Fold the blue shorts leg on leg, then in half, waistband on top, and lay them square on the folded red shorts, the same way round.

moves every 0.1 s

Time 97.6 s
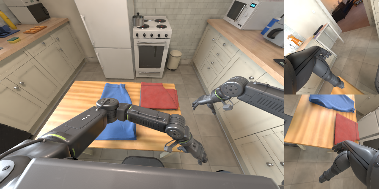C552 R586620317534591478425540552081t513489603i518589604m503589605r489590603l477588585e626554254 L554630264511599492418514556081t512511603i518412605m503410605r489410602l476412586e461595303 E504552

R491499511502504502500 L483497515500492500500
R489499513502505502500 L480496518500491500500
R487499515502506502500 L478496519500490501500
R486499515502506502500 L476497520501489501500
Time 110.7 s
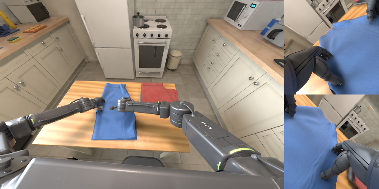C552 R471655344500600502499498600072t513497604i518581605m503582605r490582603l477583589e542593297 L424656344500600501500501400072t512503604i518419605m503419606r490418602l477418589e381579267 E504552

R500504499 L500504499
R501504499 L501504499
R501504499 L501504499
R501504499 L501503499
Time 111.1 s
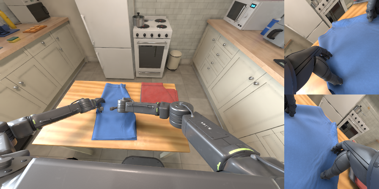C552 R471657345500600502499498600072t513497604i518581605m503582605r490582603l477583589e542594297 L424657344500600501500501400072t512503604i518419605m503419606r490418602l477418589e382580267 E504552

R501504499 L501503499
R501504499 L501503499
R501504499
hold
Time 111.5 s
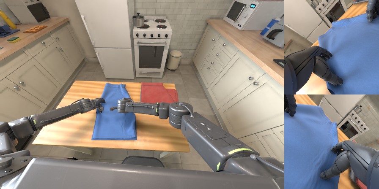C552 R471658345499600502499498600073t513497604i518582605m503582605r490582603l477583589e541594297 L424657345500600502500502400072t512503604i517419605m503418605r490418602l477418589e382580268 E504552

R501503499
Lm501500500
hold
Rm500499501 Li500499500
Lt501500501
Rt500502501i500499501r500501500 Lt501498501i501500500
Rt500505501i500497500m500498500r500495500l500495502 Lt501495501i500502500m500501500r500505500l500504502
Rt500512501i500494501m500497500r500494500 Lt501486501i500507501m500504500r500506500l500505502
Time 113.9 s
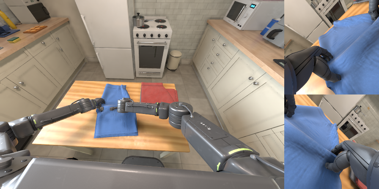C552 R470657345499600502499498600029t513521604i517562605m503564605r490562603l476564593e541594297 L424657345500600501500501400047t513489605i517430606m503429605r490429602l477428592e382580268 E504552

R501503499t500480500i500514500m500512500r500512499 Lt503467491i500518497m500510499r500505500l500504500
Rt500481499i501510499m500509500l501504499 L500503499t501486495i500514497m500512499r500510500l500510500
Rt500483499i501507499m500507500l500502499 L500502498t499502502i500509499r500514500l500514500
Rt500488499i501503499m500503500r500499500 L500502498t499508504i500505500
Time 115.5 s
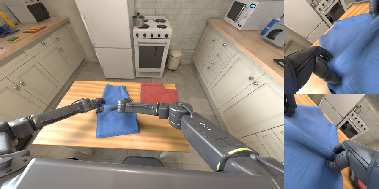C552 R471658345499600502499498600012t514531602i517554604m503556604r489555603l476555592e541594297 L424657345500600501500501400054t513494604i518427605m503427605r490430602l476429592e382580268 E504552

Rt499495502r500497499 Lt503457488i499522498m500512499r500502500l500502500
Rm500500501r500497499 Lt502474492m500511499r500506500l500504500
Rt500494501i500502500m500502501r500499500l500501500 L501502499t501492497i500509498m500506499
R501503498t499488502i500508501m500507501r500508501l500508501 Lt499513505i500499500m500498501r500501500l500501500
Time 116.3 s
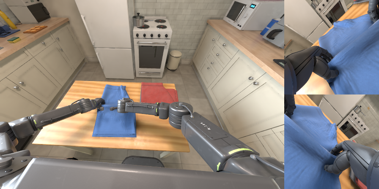C552 R470657345499600502499498600040t512515605i518567606m503568605r489567603l476569592e541594297 L424657345500600502500502400039t513484604i518432605m503433605r490431602l476429592e382580268 E504552

Rt500487499i500508499m500506500 Lt499517500i500494500m500494501r500499500
R501503499t500489499 Lt500512500i500496500
Lt500501500m500498500r500503500l501502500
Rt501500500i500499500m500501500r500498500l500498500 Lt501485499i500505500m500503500r500504500l501503500
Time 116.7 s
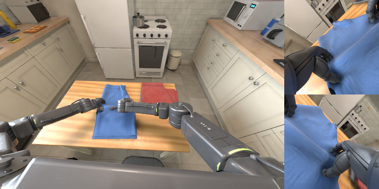C552 R470657345499600502499498600056t512505604i518574605m503572605r489570603l477571592e541594297 L424657345500600501500501400056t512497605i518427605m503429605r490430602l476429592e382580268 E504552

Rt501515500i500492501m500497500r500496500l500497500 Lt502469495i500514499m500507499
Rt502528497i500485500m500493500 L500502499t504455487i499522497m500512498
Rt503536492i499481498m500490499 Li499520496m500512498r500504500l500504500
Rt502525494m500491499r500496500l500496500 L500502499t502483494i500514497m500510499r500508500l499506500
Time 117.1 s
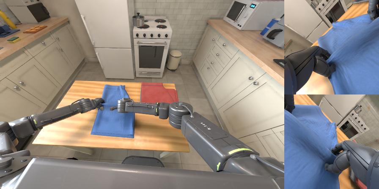C552 R470657345499600502499498600025t514527602i518562605m503566604r489566603l477568592e541594297 L424657345500600502500502400006t515459597i517442604m503440603r490434602l477432592e382580268 E504552

R501503499t501510497i500493499m500495500r500497500l500497500 Lt500499501i500507499m500504500r500506500
Rt499490504i500502501m500501501r500500499l500499500 L501502498t499513505i500499500m500497501r499500500l500501500
Rt498478505i501508501m500505501r500504500l500503500 Lt498525507i500492501m500492501r500494500l500495500
Rt498476504i500510501m500506501l500504500 Lt498527506i500490501m500490501r500493500l501493500
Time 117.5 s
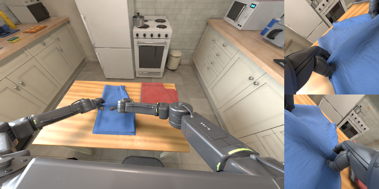C552 R470658345499600502499498600020t514529602i517559604m503563604r489565602l477567592e541594297 L424658345500600502500502400016t514469601i517441604m503440604r489437602l477436592e382580268 E504552

Rt499478502i501511501m500506501r500503500 Lt498525503i500490501m500491501r500494500
Rt499482501i500509501m500505501 Lt499520501i501491501m500492501r500496500
Rt499485500 L500503499t499516500r500499500
Rt499492501i500503500m500502501r500499500l500499500 Lt500510500i501498500m500498501r500502500l500502500
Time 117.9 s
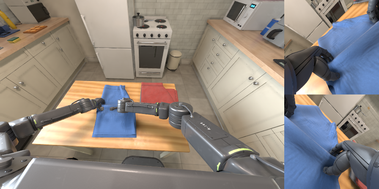C552 R470657345499600502499498600045t513511604i518568605m503568605r489568602l477569592e541594297 L424657345500600502500502400046t512490604i518432605m503432605r490431602l477430592e382580268 E504552

Rt500504501i500499500m500500501r500495500l500496500 Lt500498500l500501500
Rt501520498i500492499m500496500l500495500 Lt502479498i500508499m500504500r500505500l500504500
Rt503536491i500483497m500492498 Lt503462491i499518497m500509498
Rt505547481i500476494m500487497 Lt505452481i499525494m500513497
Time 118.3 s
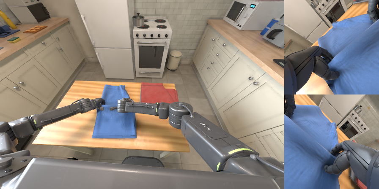C552 R470657345499600502499498600029t513522603i518562605m503565605r489563602l477565592e541594297 L424657345500600501500501400030t513479603i518437605m504435605r490435602l477434592e382580268 E504552

R501502500t504534484i499480494m500488497r500495500l500496500 Lt504464483i499522494m500512497r500505500l500505500
R501501499t501512495i499488497m500492499r500493500l500493500 Lt502487495i500514497m500508499r500507500l500508500
R501502498t500501502i500492499m500495501r500493500l500492500 L501502498t500498501i500510498m500504500r500507500l500508500
Rt500495504i500495500m500498501r500494500l500494500 Lt499505504i500507500m500502501r500506500l500506500
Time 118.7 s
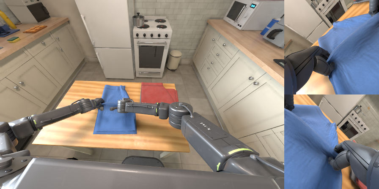C552 R470658345499600502499498600003t514540598i517555604m503557604r489558602l477559592e541594297 L424657345500600502500502400003t515459598i518444604m503443604r490442602l477441592e382580268 E504552

R502503499t499494504m500498501r500494500l500495500 L501503499t499506504i500506500m500502501r500506500l500505500
Rt499493503i500497500 Lt499507504i500504500
Rt499494502i500498500m500500501r500498500l500499500 Lt499507502i500502499m500500501r500502500l500501500
Rt499490503i500502501m500503501r500503500l500504500 Lt499510503i500498500m500497501r500497500l500496500
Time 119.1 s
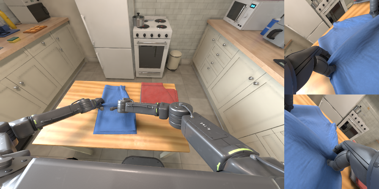C552 R470658345499600502499498600009t514534602i517554604m503555604r489554603l477554592e541594297 L424657345500600502500502400009t514467602i517445605m504445604r490447603l477446592e382580268 E504552

Rt499485503i500506501m500506501r500507500l500509500 Lt499515503i500494501m500494501r500492500l500492500
Rt499485502i500507501m500506501r500508499l500509500 Lt499515502i500494501m500494501r500492500l500492500
Rt499485502i500508501m500506501 Lt499514502i500493501m500494501
Rt499487501i500507500m500505501 Lt500513501m500495501
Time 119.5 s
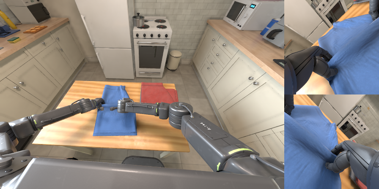C552 R470657345499600502499498600024t513523604i517559605m503560605r489561602l477563592e541594297 L424657345500600502500502400025t513478604i517441605m503440605r490439602l477437592e382580268 E504552

R501503500t500488501i500506500 Lt500511500i501495500
Rt500489501i501505500m501504501 L500503499t500510500i501496500m500496500
Rt500490501 Lt500509500i501496500
Rt500493501i501504501l500499500 Lt500507501r500501500l500499499
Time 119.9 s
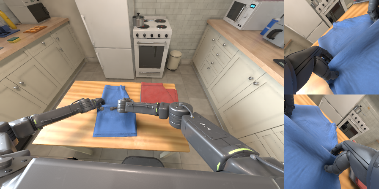C552 R470657345499600502499498600035t513516604i518563605m504563605r489562602l477564592e541594297 L424657345500600502500502400035t512485604i518437605m504437605r490438603l477437592e382580268 E504552

Rt500499500i500501500m500501500r500496500l500496500 Lt500500501i500499500m500499500r500504500l500503499
Rt501517497i499492499m500496499 Lt501481497i499509499m500504500l500504500
Rt503531490i499484496m500492498 Lt503465488i499518496m500509498
R501503499t505541481i499478494m500488497 Lt506456479i499524493m500512497
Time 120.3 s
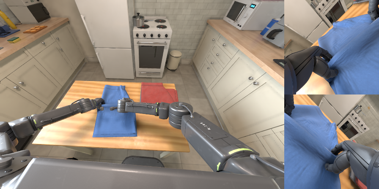C552 R470657345499600502499498600019t513527602i517558604m504560604r489559602l477560592e541594297 L424657345500600501500501400018t513472602i517443604m504441604r490442603l477440592e382580268 E504552

Rt505533482i499480493m500488497r500496500l500497500 Lt505467482i500521492m500512497r500504500l500504500
Rt502516492i500486496m500492499r500495500l500495500 Lt502485493i500516495m500507499r500505500l500505500
R501502499t501508497i500489497m500494499r500495500l500495500 L500503498t501492497i500513496m500506499r500505500l500506500
Rt500503500i500492499m500496500r500495500l500495500 L501503499t500498500i499510498m500504500r500505500l500505500
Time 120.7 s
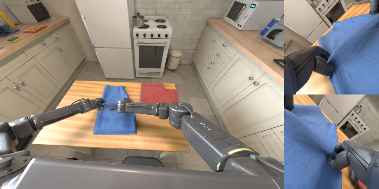C552 R471658345499600502499498600003t514539599i517554604m504555604r489555602l476556592e541594297 L424657345500600502500502400003t514461599i518445604m503446604r490446603l477445592e382580268 E504552

R501503499t500499502i500494499m500497500 Lt499501502i499508499m500503500l500504500
Rt499496502i500496499m500498500r501496500 Lt499504503i499506499m500502500r500504499
Rt499496502i500497499r501498500 Lt499504502i500504499m500501500r500502499l500501500
Rt499490504i500502501m500501501r500502500l501503500 L500503498t499505502i500502499r500500499l500498500
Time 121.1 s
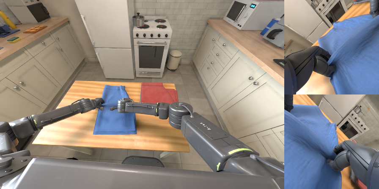C552 R470658345499600502499498600006t514534601i517553604m504554604r490552602l476553592e541594297 L424657345500600502500502400007t514467602i517447605m503448604r489449602l477449592e382580268 E504552

Rt499494503r500499500l501500500 Lt499507502i500500501m500499501r500497500l500496500
Rt500501500i500499500m500500501 Lt499507502i500499501l500496500
Rt501509497i500495499m500497500r500497500l500497500 Lt499508502
Rt500506498i500496499 Li500501500m500499501r500501500l500501500
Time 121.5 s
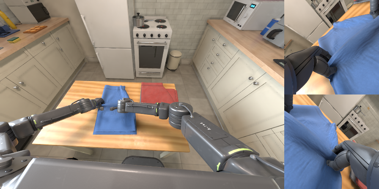C552 R470657345499600502499498600008t514533603i517553605m504554605r489552603l477553592e541594297 L424657345500600502500502400013t513472603i518446605m503447605r489446602l476445592e382580268 E504552

Rt501512496i500493498m500496499 Lt500499500i500503499m500500501r500504500l500504500
Rt501515493i500491497m500495498 Lt501490497i500507498m500502499r500505500l500505500
Rt501515494r500498500 Lt502482493i500511496m500504498
Rt501513495i500492498m500496499 Lt502481493i499512496m500504498
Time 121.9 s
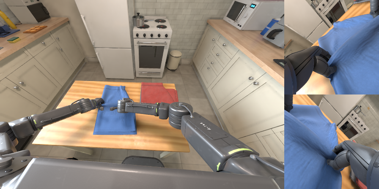C552 R470658345499600502499498600005t514535602i517552604m504552604r489551603l477551592e541594297 L424657345500600502500502400007t513468602i518448605m503449604r489450602l476449592e382580268 E504552

R501502499t503522488i499486495m500493498 Lt503474486i499517493m500507497
Rt503526485i499484494m500491497l500499500 Lt504470482i499520491m500508496r500502500
R501503499t505532479i499480492m500489496r500498499 Lt505468479i499522490m501510496l501501500
Rt505533477i500479490m501489495 Lt506467478i500523490m501510496r500503500l500502500
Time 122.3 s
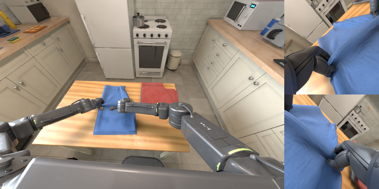C552 R470658345499600502499498600003t513536602i515552604m503551604r489550603l477551592e541594297 L424657345501600502500502400004t512465602i515448604m503450604r489451603l477450592e382580268 E504552

Rt506533476i501478490m501489495r500497499l500499500 Li501524489m501511496
Rt506534476m501489495l500498500 L500504499t506467477r500503499l500502500
Rm500488495 Lt506466476i500525488m500512495r500503499
L501503499r500503499l500502500
Rr501497500
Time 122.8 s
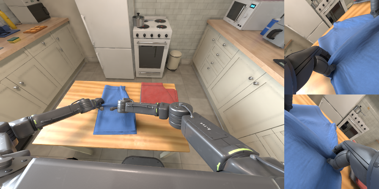C552 R470658345499600502499498600003t515536602i518551604m503551604r489549602l477549592e541594297 L424657345500600502500502400003t513465602i517449605m502450604r489452603l476453592e382580268 E504552

Li499525488r501503499
Ri498478490
Lt506465476
Li499526488m502512495
Rt504535475i498477490m501488495l500499500
Lr500503499
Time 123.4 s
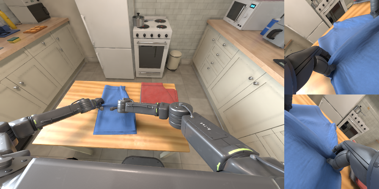C552 R470657345499600502499498600002t515536602i518551605m503550604r490548603l477548592e541594297 L424657345500600502500502400003t513465602i517449605m504451604r490453603l476454592e382580268 E504552

Lr500504500l501501500
Ri500476489r500497499 Lt506464475
Rm501488495
Rl500499500 Lm500512494
Li499526487
R502499499 L500499499
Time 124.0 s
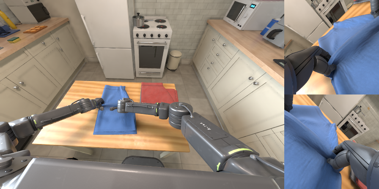C552 R470657345499600502499498600002t515536602i516551605m504550605r489547603l477547592e541594297 L424657345500600502500502400003t514466602i517449605m504451605r489454603l477455592e382580268 E504552

R502494499 L500494498
R502488500 L501488499
R502482500t505536474m500488494 L501482499
R502477499 L501478499
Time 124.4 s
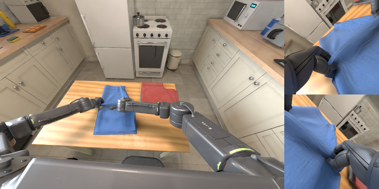C552 R471655344500600502499498600002t515536602i516551605m504550605r489547602l477547592e543593297 L425655344500600501500501400003t514465602i518449605m504451605r489454603l477455592e381579267 E504552

R501475498 L500475499
R501474499m500487494 L501474499
R501474500 L500473499
R501473500r500498500 L501474499
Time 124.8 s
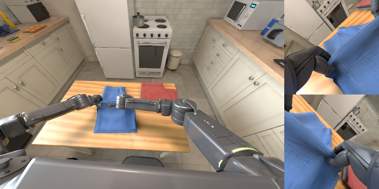C552 R471648344499600502499498600002t515536602i516552605m503550605r489546602l477547592e544591299 L424648344500600501500501400003t514465602i518449606m504451605r489455603l477455592e379575266 E504552

R501474499i500475488e503487508 L500474499
R501475499e502484509 L500476499
R501477499e502479511 L501477499
R501480499l500499500e501478511 L501480499
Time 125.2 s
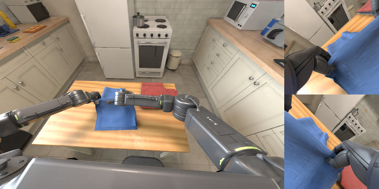C552 R471639345500600502499498600002t515536603i518551605m503549605r489546603l477547592e545586302 L424639344500600502500502400003t514465602i518449606m504451605r489455603l477455592e378571265 E504552

R501483499e501480509 L501484499
Re500486506 L501489499
hold
hold
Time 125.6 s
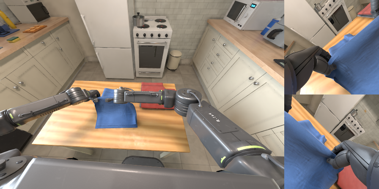C552 R471635345500600502499498600002t515536603i518551605m503549605r489546603l476546592e546581304 L424635344500600501500501400003t514465602i518449606m504451605r489455603l477455592e377569265 E504552

hold
hold
R501497499 L500498499
R501491500e499490504 L500491500
R501483500501500500500e500481507 L501483500501500500500
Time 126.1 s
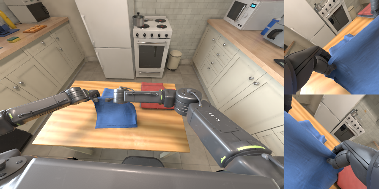C552 R471634345500600502499498600002t515536603i518551605m503549605r489546603l477546592e546580305 L424634344500600501500501400003t514465602i518449606m504451605r489455603l477455592e377569264 E504552

R501475501e499470510 L501475501
R501470501502500500500e498464511 L501470502502500500500
R501466502502500500500e499462510 L501466503502500500500
R501464503502501500500e500464508 L501464503503499500500r500502499
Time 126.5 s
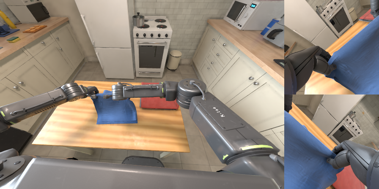C552 R471626345500600504499496600002t515536603i518551605m503549605r489546603l477546592e546570308 L424626345500600503500503400003t514465602i518449606m504451605r489455603l477455592e376566264 E504552

R501463504502501500500e497463507 L501463504503499500500
R501463504503501500500e498465505 L501463504503499501500
R501463505503500500500e499467503 L501463506503500501500
R501463506503500500500e499472502 L500463507503500500500
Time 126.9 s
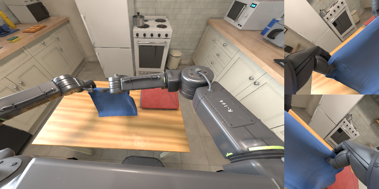C552 R471614347500600507500493600002t515536603i518552605m503549605r489546603l477546592e546558310 L424614347500600506501506400003t514465602i518449606m504451605r489455603l477455592e376563263 E504552

R501464508503500500500e498473502 L500465508504500500500
R501467509504500500500e498477500 L500466509504500500500
R501468510504500500500e498480500 L501468510504500500500
R502470511504500500500e498485500 L502470511504500500500
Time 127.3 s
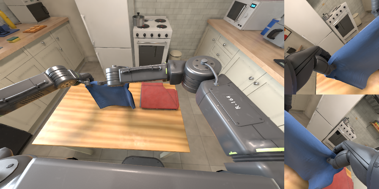C552 R471603351500599511500489599002t515536602i518552605m503549605r489546603l477546592e546550310 L424603351500599511500511401003t514465602i518449606m504451605r489455603l477455592e376561264 E504552

R503474511503500500500e501486499 L503474511
R504476511503500500500 L504477511503500500500e504500511
R505479511503500500500 L505479510503500500500e504503510
R506481510 L506481510e505500512
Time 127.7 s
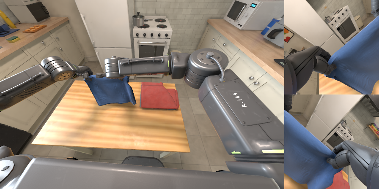C552 R471595355500599514500486599002t515536602i518552605m503549605r489546603l477546592e546545310 L425595355500599514500514401003t514465602i518448606m504451605r489455603l477455592e377561267 E504552

R507484510502500500500 L506484509502500500500e505504511
R507486509t504536474 L507486509502500500500e506503513
R507488509502500500500 L507487509
R507490508 L507489508
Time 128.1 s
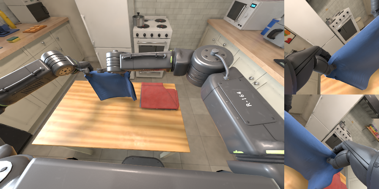C552 R473590358500599516500484599002t515536602i518552605m503549605r489546603l477546592e548543310 L427591358500599516500516401003t514465602i518448606m504451605r489455603l477455592e378562270 E504552

R507492507 L506491507502500500500
R506493506501500501500 L506493506
R505495503
hold
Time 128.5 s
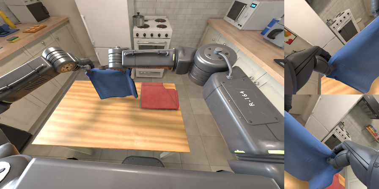C552 R475588361500599517500483599002t515536603i518552605m503549605r489546603l477546592e549542310 L428588361500599517500517401003t514465602i518448606m504451605r489455603l477455592e380562273 E504552

hold
hold
hold
hold
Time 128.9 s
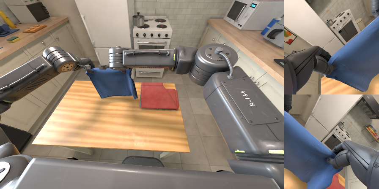C552 R475588361500599517500483599002t515536603i518552605m503549605r489546603l477546592e549542310 L429588361500598517500517402003t514465602i518448606m504451605r489455603l477455592e380562273 E504552

hold
hold
hold
hold
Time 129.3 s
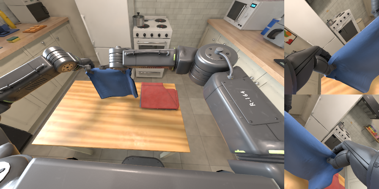C552 R475588361500599517500483599002t515536603i518552605m503549605r489546603l477546592e549542310 L429588361500598517500517402003t514465602i518448606m504451605r489455603l477455592e380562273 E504552

hold
hold
hold
hold
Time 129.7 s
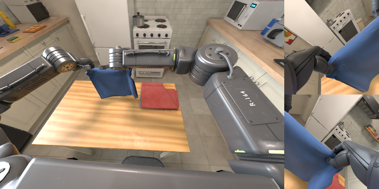C552 R475588361500599517500483599002t515536603i518552605m503549605r489546603l477546592e549542310 L429588361500598517500517402003t514465602i518448606m504451605r489455603l477455592e380562273 E504552

hold
hold
hold
hold
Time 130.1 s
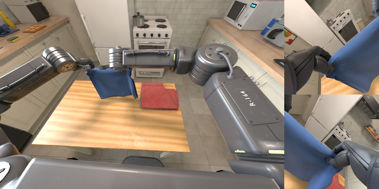C552 R475588361500599517500483599002t515536603i518552605m503549605r489546603l477546592e549542310 L429588361500598517500517402003t514465602i518448606m504451605r489455603l477455592e380562273 E504552

hold
hold
hold
hold
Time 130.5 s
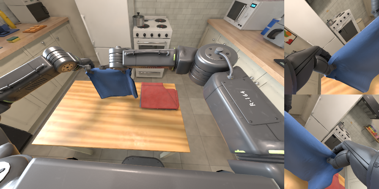C552 R475588361500599517500483599002t515536603i518552605m503549605r489546603l477546592e549542310 L429588361500598517500517402003t514465602i518448606m504451605r489455603l477455592e380562273 E504552

hold
hold
hold
hold
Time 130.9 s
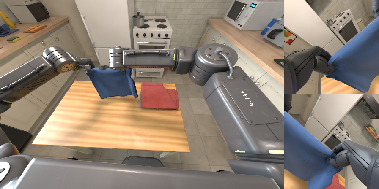C552 R475588361500599517500483599002t515536603i518552605m503549605r489546603l477546592e549542310 L429588361500598517500517402003t514465602i518448606m504451605r489455603l477455592e380562273 E504552

hold
hold
hold
hold
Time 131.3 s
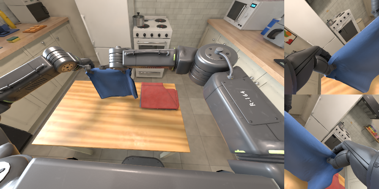C552 R475588361500599517500483599002t515536603i518552605m503549605r489546603l477546592e549542310 L429588361500598517500517402003t514465602i518448606m504451605r489455603l477455592e380562273 E504552

hold
hold
hold
hold
